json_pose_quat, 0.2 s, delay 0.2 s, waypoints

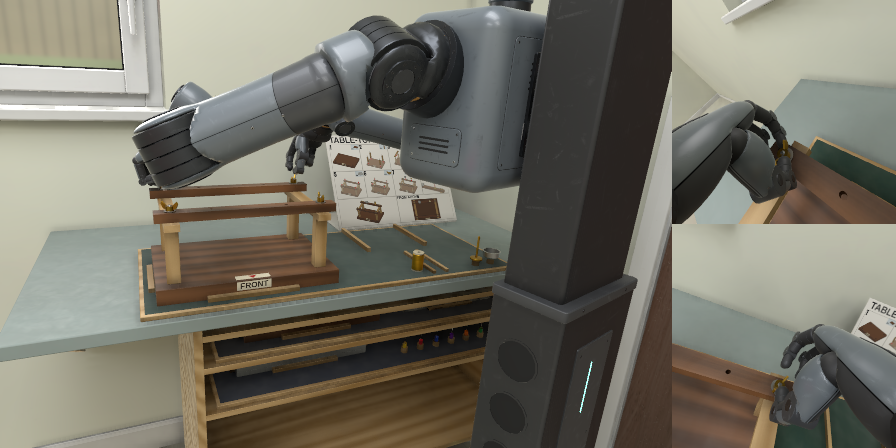R 549 66 210, 8 27 -96, 92 -39 -3, 14, tips 17 25 108, 26 68 109, 6 44 75, -13 40 66. L 622 360 184, 12 -13 -98, -71 -70 1, 3, tips 19 -33 107, 25 -60 108, 6 -44 70, -13 -40 62. Base. Camera -418 671 432, 76 -58 -29, -60 -80 4
{"right": {"position": [0.549, 0.066, 0.210], "rotation": [0.092, -0.827, -0.543, -0.108], "gripper": 0.014, "thumb": [0.017, 0.025, 0.108], "index": [0.026, 0.068, 0.109], "middle": [0.006, 0.044, 0.075], "ring": [-0.013, 0.040, 0.066]}, "left": {"position": [0.622, 0.360, 0.184], "rotation": [0.038, 0.919, -0.383, 0.080], "gripper": 0.003, "thumb": [0.019, -0.033, 0.107], "index": [0.025, -0.060, 0.108], "middle": [0.006, -0.044, 0.070], "ring": [-0.013, -0.040, 0.062]}, "base": [0.000, 0.000, 0.000]}

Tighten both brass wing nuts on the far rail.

{"right": {"position": [0.549, 0.066, 0.209], "ring": [-0.013, 0.041, 0.066]}, "left": {"position": [0.624, 0.361, 0.183], "rotation": [-0.007, 0.804, -0.594, 0.019], "gripper": 0.000, "thumb": [0.019, -0.044, 0.101], "index": [0.024, -0.049, 0.102], "middle": [0.006, -0.044, 0.066], "ring": [-0.013, -0.041, 0.058]}, "base": [0.000, 0.000, -0.001]}
